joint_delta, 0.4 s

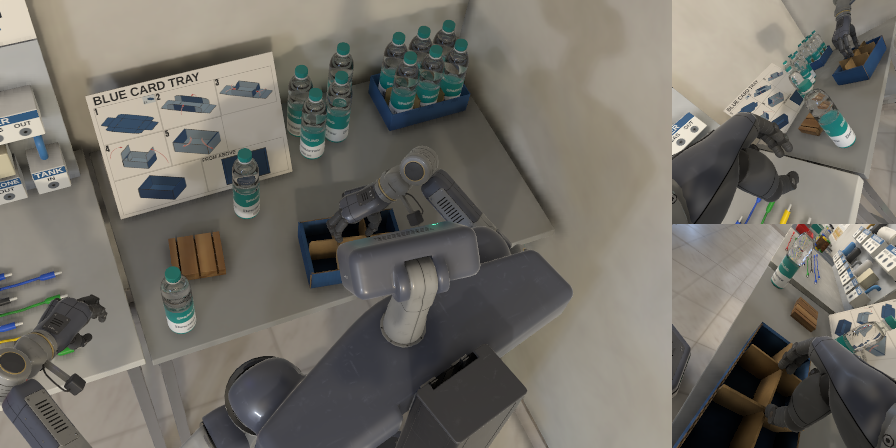R joints 79 45 -74 108 78 -88 -47, 396 -228 94, 2 3 -100, 41 91 4, 51, tips 15 14 124, 23 80 125, 7 80 125, -10 40 66, -21 40 59. L joints 85 73 -77 81 126 -76 -70, 460 352 193, 19 -33 -93, -46 80 -38, 26, tips 15 -26 124, 23 -67 125, 6 -67 125, -10 -40 66, -22 -39 59. Torso joints 537. Base. Camera -308 469 1635, 40 -37 -84, -59 -80 7

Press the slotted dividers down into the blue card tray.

R465548558518546468553503t499498500i500501500m500500500r500500500l500500500 L502501501502501499501499i500500500m500500500r500500500l500500500 B500500500
